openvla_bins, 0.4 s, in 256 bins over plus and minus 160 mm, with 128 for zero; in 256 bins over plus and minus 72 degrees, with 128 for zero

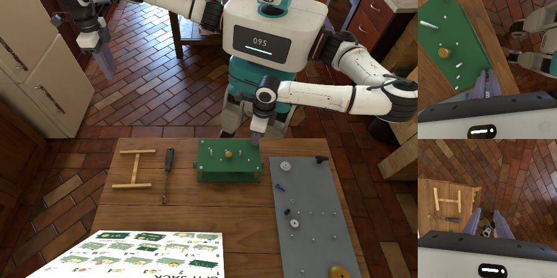R -355 -246 823, 3 56 83, 2 -83 56, 40. L 175 5 848, 3 56 83, 33 -78 52, 9. Base. Camera 812, -3 -56 -83

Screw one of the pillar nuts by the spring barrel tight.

128 128 128 128 128 128 80 128 128 128 131 174 196 0 128 128 128
